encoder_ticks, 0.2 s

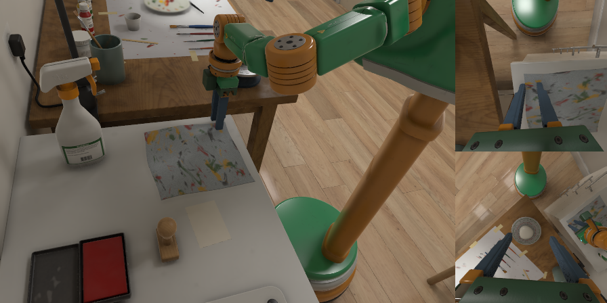R joints 123 -2 -92 71 -58 97 -106, 328 36 1017, 0 0 -100, 0 100 0, 80. L joints 61 64 -78 106 73 -81 90, 338 257 772, 1 2 -100, -74 67 1, 24. Torso joints 734. Camera 78 821 1291, 26 -66 -71, -88 -47 11
3445,2024,997,2856,1391,3153,847,80,2746,2775,1164,3258,2879,1126,3077,24,734

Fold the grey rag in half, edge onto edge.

3445,2024,997,2855,1391,3153,846,80,2732,2769,1159,3245,2867,1145,3073,24,734
